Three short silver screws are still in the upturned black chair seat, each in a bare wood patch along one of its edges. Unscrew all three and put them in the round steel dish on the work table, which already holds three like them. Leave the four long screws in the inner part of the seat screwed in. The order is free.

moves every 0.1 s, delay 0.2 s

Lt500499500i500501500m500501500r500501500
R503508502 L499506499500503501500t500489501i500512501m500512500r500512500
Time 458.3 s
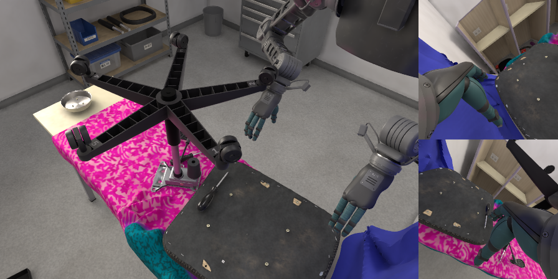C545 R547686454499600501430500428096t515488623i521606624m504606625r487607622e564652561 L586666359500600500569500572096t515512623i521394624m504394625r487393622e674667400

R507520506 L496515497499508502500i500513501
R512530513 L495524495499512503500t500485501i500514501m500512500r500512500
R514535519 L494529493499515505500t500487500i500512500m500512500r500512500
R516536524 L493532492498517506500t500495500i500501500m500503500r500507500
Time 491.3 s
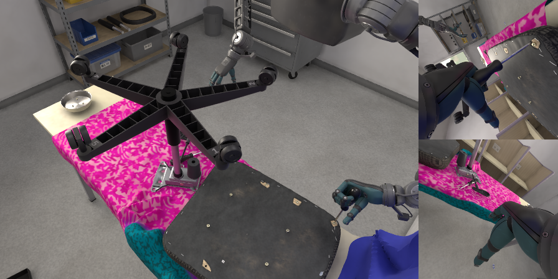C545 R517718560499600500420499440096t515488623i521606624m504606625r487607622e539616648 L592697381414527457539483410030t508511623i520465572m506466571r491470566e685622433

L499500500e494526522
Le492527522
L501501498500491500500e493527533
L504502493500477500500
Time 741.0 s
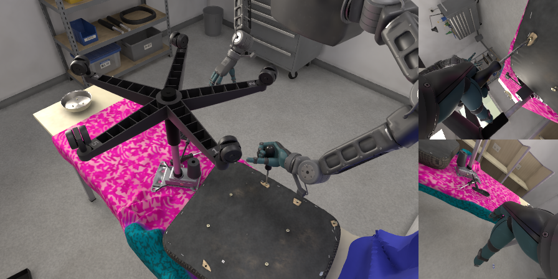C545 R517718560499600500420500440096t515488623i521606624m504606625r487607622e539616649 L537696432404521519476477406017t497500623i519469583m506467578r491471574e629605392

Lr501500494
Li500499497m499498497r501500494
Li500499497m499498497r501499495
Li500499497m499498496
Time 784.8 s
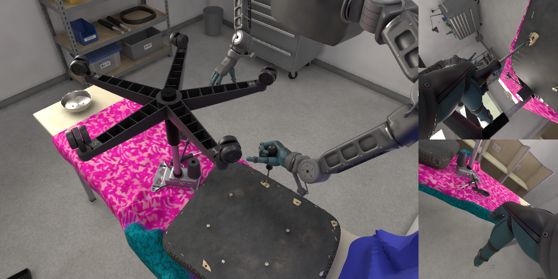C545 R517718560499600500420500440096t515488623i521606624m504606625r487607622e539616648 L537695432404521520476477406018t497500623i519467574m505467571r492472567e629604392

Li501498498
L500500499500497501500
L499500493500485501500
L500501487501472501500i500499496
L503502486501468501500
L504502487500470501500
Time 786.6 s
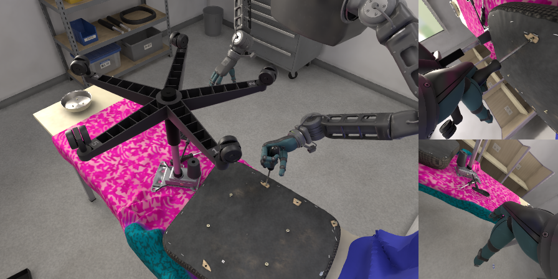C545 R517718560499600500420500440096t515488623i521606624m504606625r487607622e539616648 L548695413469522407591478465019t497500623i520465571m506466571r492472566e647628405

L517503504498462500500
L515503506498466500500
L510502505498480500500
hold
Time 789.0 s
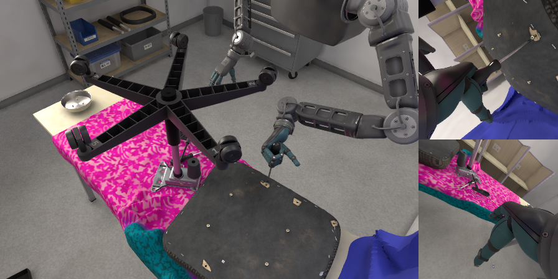C545 R517718560499600500420500440096t515488623i521606624m504606625r487607622e539616648 L559692413527521406595478523019t497500623i520465571m506466571r492472566e636645413

L488503477515508499500
L487508480516509499500
L486511480517509499500
L487512480517508499500
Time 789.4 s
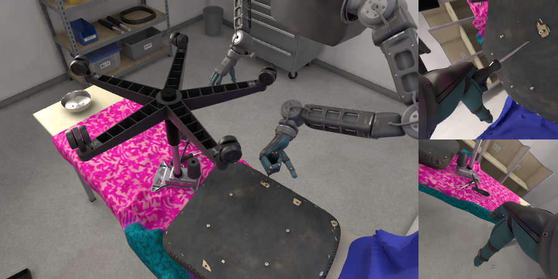C545 R517718560499600500420499440096t515488623i521606624m504606625r487607622e539616649 L554693403518539410596473508019t497500623i520465571m506466571r492472566e641635407

L488513480517508500500
L486512482516509500500
L484512484516509500500
L479514491517509499500
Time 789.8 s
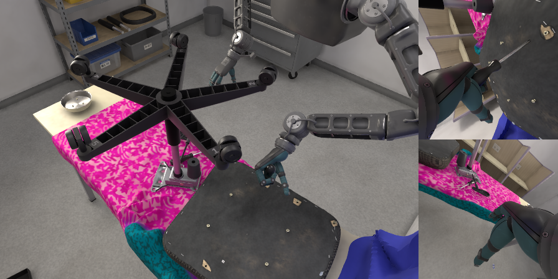C545 R517718560499600500420499440096t515488623i521606624m504606625r487607622e539616649 L548700395508559420595472489019t497500623i520465571m506466571r492472566e644627403

L474515498517509499500
L471514505516509500500
L471515507516508500500
L471516509516508499500e471502496
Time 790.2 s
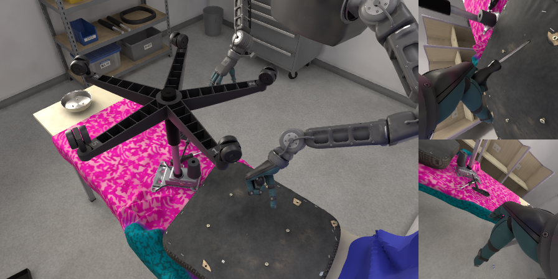C545 R517718560499600500420499440096t515488623i521606624m504606625r487607622e539616649 L538707392499576435592476470019t497500623i520465571m506466571r492472566e641624401

L469516509516509499500
L468517508517509499500
L467517508517509499500
L465515509515508500500
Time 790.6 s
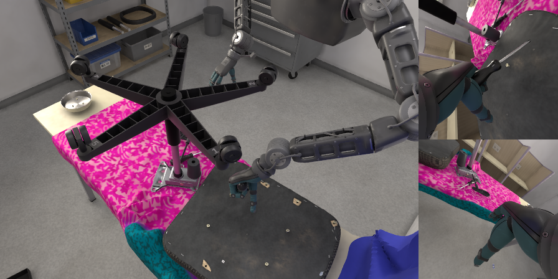C545 R517718560499600500420499440096t515488623i521606624m504606625r487607622e539616648 L525714397493589455587483454019t497500623i520465571m506466571r492472566e630626399

L461514512513507500500
L456514517509505500500
L456513518505502500500
L468515514
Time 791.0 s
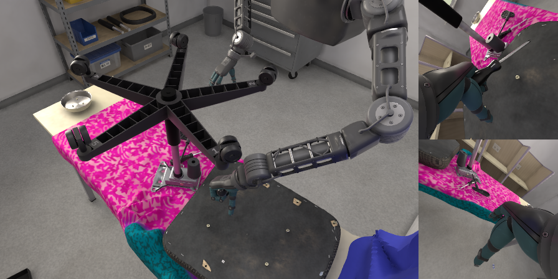C545 R517718560499600500420499440096t515488623i521606624m504606625r487607622e539616648 L509722402490596475581493442019t497500623i520465571m506466571r492472566e613629401

L484517507
L495512502
hold
hold
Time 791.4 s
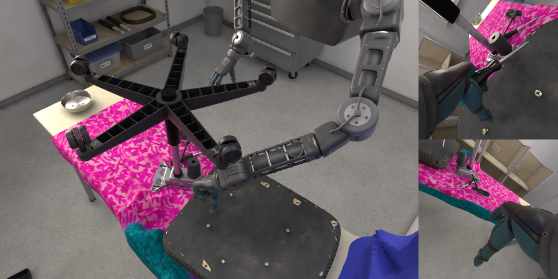C545 R517718560499600500420500440096t515488623i521606624m504606625r487607622e539616648 L497728407491597478581495441019t497500623i520465571m506466571r492472566e598636408

L500500500
L500500501t515501501i500502511m500499515r499499516
Lt518494501i501490540m498476550r496470553
Lt515493501i501469552m498469552r496462554
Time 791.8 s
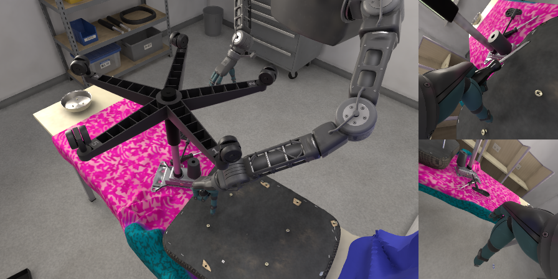C545 R517718560499600500420500440096t515488623i521606624m504606625r487607622e539616648 L497729407490597478581495441019t498500623i520465571m506466571r492472566e597636409

Lt506491500i501465540
Lt501492500i501472516
Lt500501500i500492503r500497501
Lt501500501i500504500m500501500r500499500
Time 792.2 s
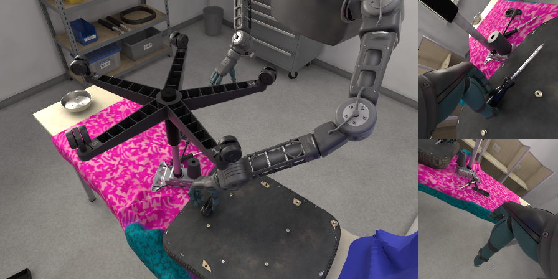C545 R517718560499600500420500440096t515488623i521606624m504606625r487607622e539616648 L497729407490597478581495441039t515494624i521441623m504440623r488439620e597636409

Lt501489500i500513498m500504499
Lt500491500i500502500m500499500
Lt500487499
Li500499500m500500501r500505500
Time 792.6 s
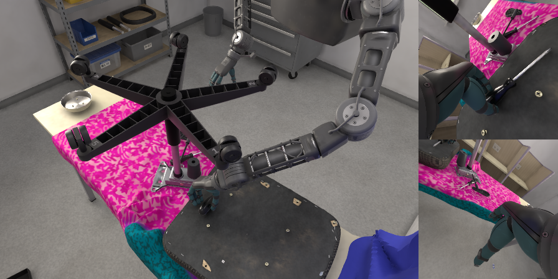C545 R517718560499600500420500440096t515488623i521606624m504606625r487607622e539616648 L497728407490597478581495441033t515487625i521440624m504438624r488435622e597636409

Lt501483497i500509498m500505499r500503500
Lt502475493i499515495m500509497r500507500
Lt502472492i499516495m500509496
Li499516495m500510497r500504499
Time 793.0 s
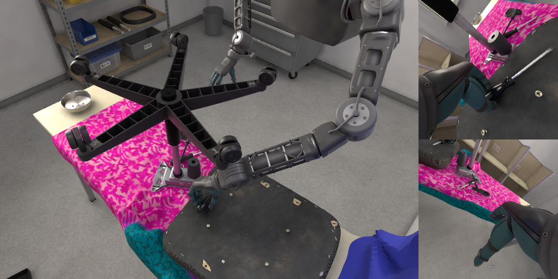C545 R517718560499600500420500440096t515488623i521606624m504606625r487607622e539616648 L497728407490597478581495441027t515480624i521438625m504437625r488438622e597636409

Lt501475493i500515495r500505498
Lt500477494i500514495m501509497
Lt500481495i499512496m501507497r500503499
Lt499485497i499509497m501505498r501502499
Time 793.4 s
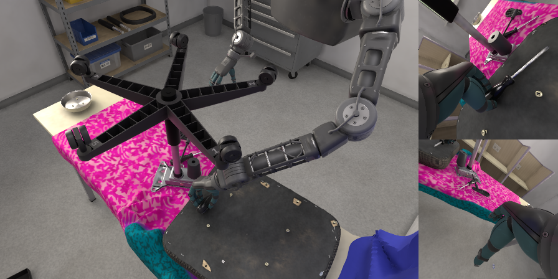C545 R517718560499600500420499440096t515488623i521606624m504606625r487607622e539616648 L497728407490597478581495441026t516479624i521439625m504438626r487440622e597636409

Lt499489498i499506498m500504498r501501500
L498500501504500497500t498490499i500505499m500503499
L497499504507500495500t498491499i500504499r499500500
L497501505506500497500t499490498r500501500
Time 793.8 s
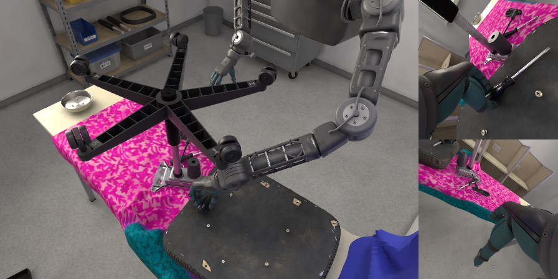C545 R517718560499600500420500440096t515488623i521606624m504606625r487607622e539616648 L497729407491597479581495441027t516481624i521439625m504438625r488440622e597636409

L499503505
L501503503
Lt500487498i500505499
Lt500484497i500506498m500504498r500502499
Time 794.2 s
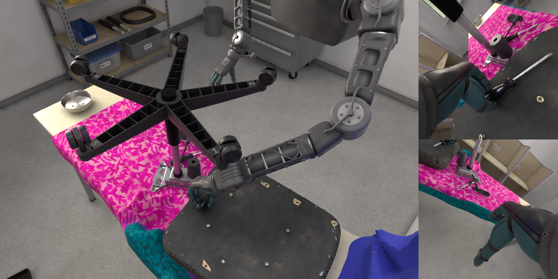C545 R517718560499600500420499440096t515488623i521606624m504606625r487607622e539616648 L496729408495599485581496441028t515481624i521439625m504438625r488440622e594637411

Lt501483497i500507498
L500500501t501484497
hold
hold
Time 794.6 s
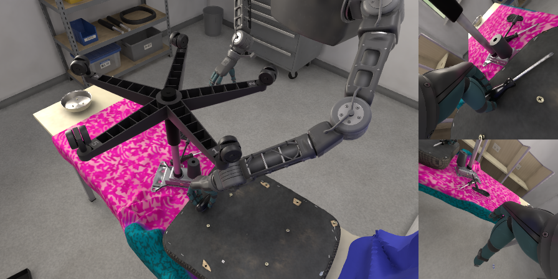C545 R517718560499600500420499440096t515488623i521606624m504606625r487607622e539616648 L496729409495599485581495441027t514481624i521440625m504438625r487440622e594637411

hold
Lt500486498i499506498m500504499
Lt500494499i500502499m500502499r500501500
Lt500501500i500499500m500499500r500499500
Lt500503500i500497500m500497500r500497500
Lt500504500i500495500m500495500r500495500
Lt500511500i500482500m500484500r500486500
Lt500508500m500485500
Lt500502500i500488500r500489500
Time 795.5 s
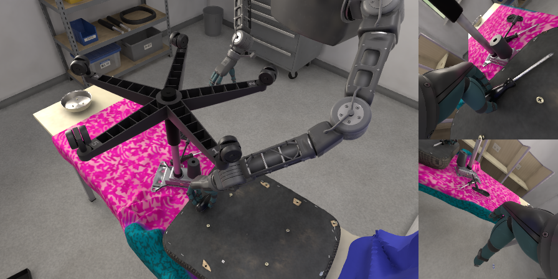C545 R517718560499600500420500440096t515488623i521606624m504606625r487607622e539616648 L496729409495599485581495441031t515484624i521438625m504437625r487438622e594637411

Lt500495500r500492500
hold
hold
hold
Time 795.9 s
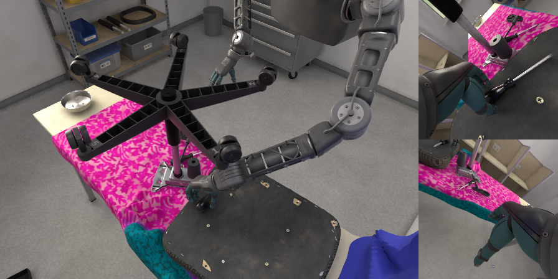C545 R517718560499600500420500440096t515488623i521606624m504606625r487607622e539616648 L496729409495599485581496441053t515489624i521421625m504421625r487423622e594637411

L502491500502500501500
L503483501505500502500
L505483500509499504500
L506489501512498506500
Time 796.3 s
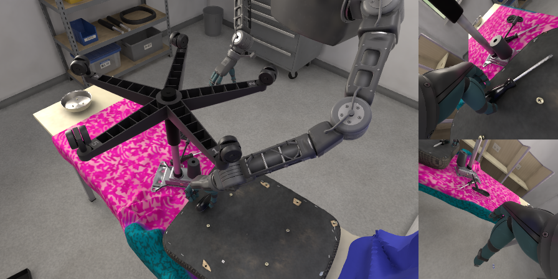C545 R517718561499600500420500440096t515488623i521606624m504606625r487607622e539616648 L496727409494599486581497441050t515486624i521421625m504421625r487420622e595637410

L508492501513497507500
L507492501513497507500
L505493500511498506500
L503496500508499504500
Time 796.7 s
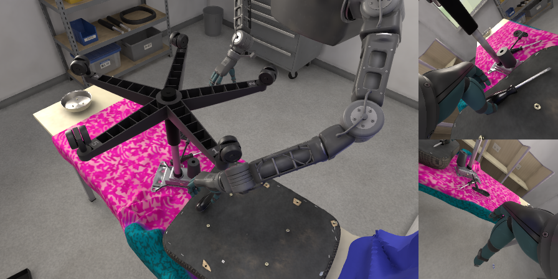C545 R517718560499600500420500440096t515488623i521606624m504606625r487607622e539616648 L498722410486599501582512444050t515486624i521421625m504421625r487420622e602638409

L502498500
hold
hold
hold
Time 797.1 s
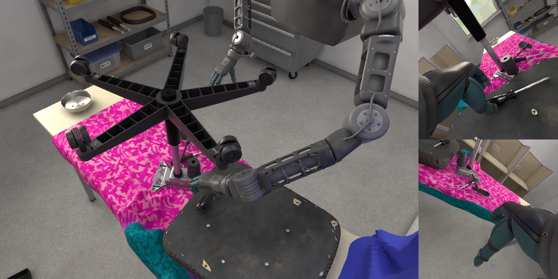C545 R517718560499600500420500440096t515488623i521606624m504606625r487607622e539616648 L500719410480597513582523448050t515486624i521421625m504421625r487420622e605641410

Lt500501500i499499500m500501500
Lt500506501i498492501m500510497r500506498
Lt500515501i496483501m501528479r501523488
Lt500522499i495478499m502534460r502539464
Lt501520498i496482497m502523460r502531454
Lm501509473r502516458
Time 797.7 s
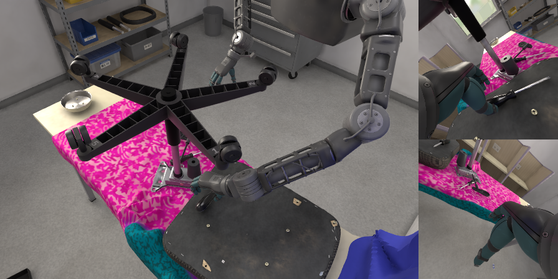C545 R517718560499600500420500440096t515488623i521606624m504606625r487607622e539616648 L500719410480597513582523448053t515489625i520416626m504426623r487423621e605641410

Lm501501487
Lm500501493
Lt500501500r500500497
Lm500500498
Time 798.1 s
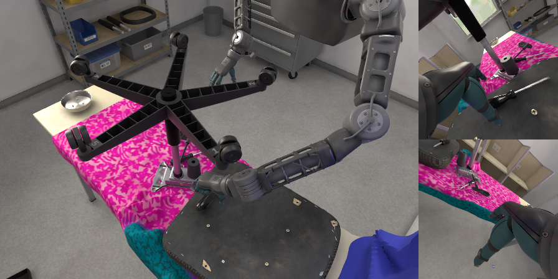C545 R517718560499600500420500440096t515488623i521606624m504606625r487607622e539616648 L500719410480597513582523448070t515511623i515396624m506456578r490460569e605641410

hold
L500500501500499500500t500495501i500504501
L506501503500496500500t500486501i500512501
L514501505500492499500t500486502i500512501
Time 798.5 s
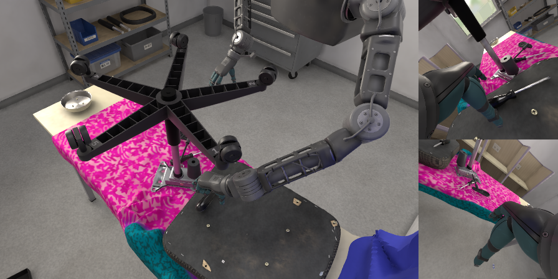C545 R517718560499600500420500440096t515488623i521606624m504606625r487607622e539616648 L500719410480597513582523448071t515512623i515396624m506456574r490460566e605641410

L521502507500489498500t500488500i500508499e529492489
L523502508500487498500t500494500i500508490e530488487
L524502509500486498500i500511485e528486488
L525502510500486498500t500500497i501511484
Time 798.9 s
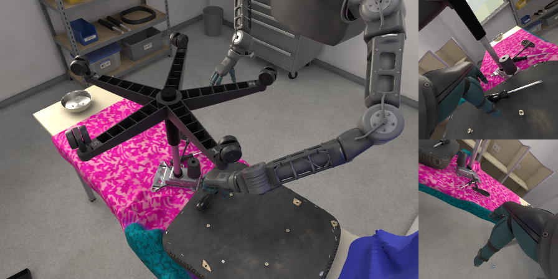C545 R517718560499600500420500440096t515488623i521606624m504606625r487607622e539616648 L506720413481598510588522459048t516496627i515410625m506456574r490460566e613639407

L523501510500487499500t500494493i501510490
L521501510501489499500t500489484i501510496e522495498
L521501511501489498500t500490484i501509499e527506506
L523503512501487497500t501491488
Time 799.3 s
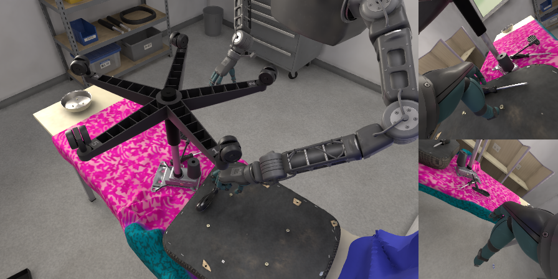C545 R517718560499600500420500440096t515488623i521606624m504606625r487607622e539616648 L516720417481598506595520477036t516492621i516425608m506456574r490460566e624633402

L523502511500486498500t501491495i501505500
L524502509499486498500t501490499
L524502509499486498500t500499499i500502499
L524502510500486498500t500496498i501507497m500500498r500500498
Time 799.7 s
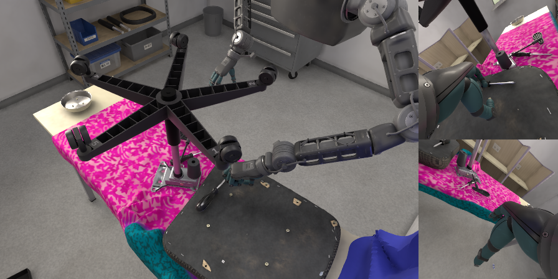C545 R517718560499600500420500440096t515488623i521606624m504606625r487607622e539616648 L526720421483599503598517495019t516479607i517433608m506456574r490460566e637637407

L524502510500486498500t501498500i500501500m500501500r500500501
L524502510500486498500i500499501m500500501r500500501
L523502511499487498500t500498501i499497501m500500501r500500501
L523502511499487498500t500498500
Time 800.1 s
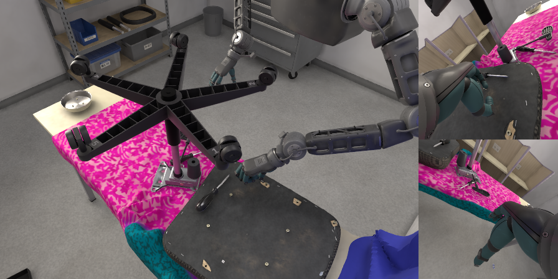C545 R517718560499600500420500440096t515488623i521606624m504606625r487607622e539616648 L536721425486599500598514516012t517474606i518437607m506457574r490460566e649643417

L523504510500486498500t500498500
L523506511500486499500
L521508511500487499500
L520510512500487498500
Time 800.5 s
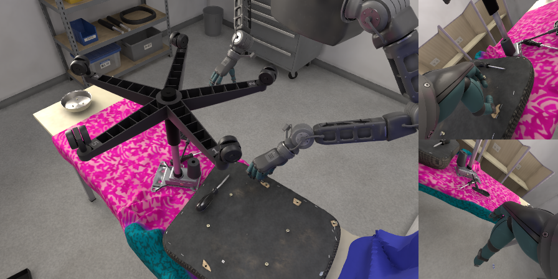C545 R517718560499600500420500440096t515488623i521606624m504606625r487607622e539616648 L547722429489599497593511536011t517472606i517435607m506457574r490460566e659647428

L517511510500488498500
L513510508500490499500
L508507505500494499500
L503503502500497500500
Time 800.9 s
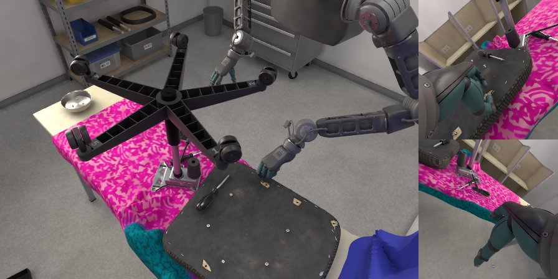C545 R517718560499600500420500440096t515488623i521606624m504606625r487607622e539616648 L555726434492600496585509553011t517472607i517435607m506457574r490460566e665651440

hold
hold
hold
hold
